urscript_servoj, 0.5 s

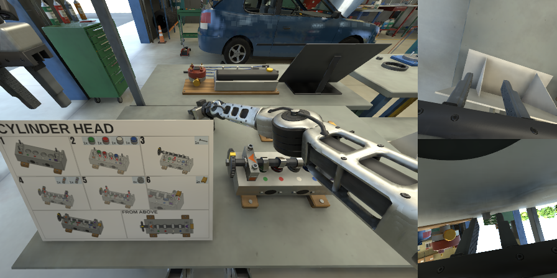R joints 74 -4 -107 30 -44 8 -43, 700 77 19, 66 58 -47, -66 75 1, 30. L joints 118 69 -90 108 -72 112 -133, 370 330 275, 1 0 -100, 9 -100 0, 50. Torso joints 377. Base. Head 0 47. Camera 120 0 430, 68 0 -73, 0 -100 0
servoj([1.2884, -0.0683, -1.8670, 0.5236, -0.7652, 0.1479, -0.7502]) # right
rq_move(185) # right
servoj([2.0643, 1.2052, -1.5650, 1.8788, -1.2537, 1.9534, -2.3166]) # left
rq_move(139) # left
set_torso([0.377])
set_base([0.000, 0.000, 0.0000])
set_head([0.0000, 0.8200])

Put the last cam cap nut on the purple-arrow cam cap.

servoj([1.2988, -0.0662, -1.8934, 0.5370, -0.7652, 0.1358, -0.7284]) # right
rq_move(254) # right
